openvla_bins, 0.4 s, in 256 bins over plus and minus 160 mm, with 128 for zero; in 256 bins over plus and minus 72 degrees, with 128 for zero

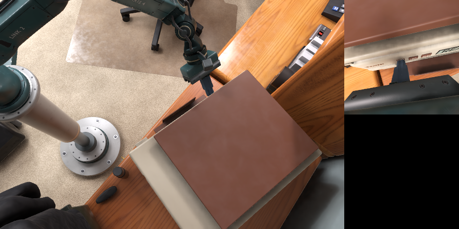R 121 -71 772, 38 75 54, -80 56 -21, 0. Camera 845, 4 -30 -95

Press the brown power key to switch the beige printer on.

124 121 128 128 128 128 35
